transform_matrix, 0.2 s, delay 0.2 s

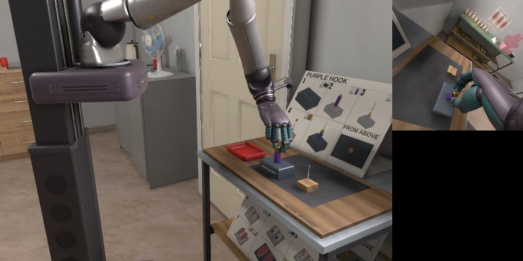R 546 -4 101, 1 1 -100, 29 -96 -1, 20, tips 15 29 124, 24 64 125, 6 64 125, -10 40 66, -21 39 60. Base. Camera 274 -898 461, 3 95 -32, 100 -4 -3
matrix: 0.956 0.294 0.015 0.546 0.294 -0.956 0.011 -0.004 0.017 -0.006 -1.000 0.101; gripper: 0.020; thumb: 0.015 0.029 0.124; index: 0.024 0.064 0.125; middle: 0.006 0.064 0.125; ring: -0.010 0.040 0.066; little: -0.021 0.039 0.060
base: 0.000 0.000 0.000

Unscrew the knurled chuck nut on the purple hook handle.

matrix: 0.699 -0.715 0.003 0.544 -0.715 -0.699 0.002 0.000 0.000 -0.004 -1.000 0.100; thumb: 0.015 0.030 0.124; index: 0.024 0.065 0.125
